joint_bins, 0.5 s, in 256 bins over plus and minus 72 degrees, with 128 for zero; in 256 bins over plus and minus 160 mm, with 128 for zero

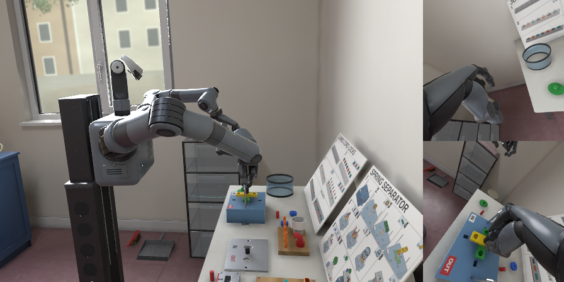R joints 104 65 -115 101 -38 32 127, 519 -41 121, -1 0 -100, 27 96 0, 20, tips 17 28 123, 25 64 125, 6 64 124, -14 43 56. L joints 119 119 -110 127 -102 66 -131, 461 332 214, 1 1 -100, -96 -28 -1, 23, tips 18 -19 108, 26 -73 109, 6 -44 75, -13 -40 66. Torso joints 581. Base. Camera 479 -1294 573, -7 97 -22, 100 6 -5

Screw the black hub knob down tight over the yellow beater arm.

150 123 106 137 116 107 173 13 127 127 128 128 128 128 128 128 128 128 128 128 128 128 128 128 128 128 128 61 128 128 128 128 128 128 128 128 128 128 128 128 128 128 128 128
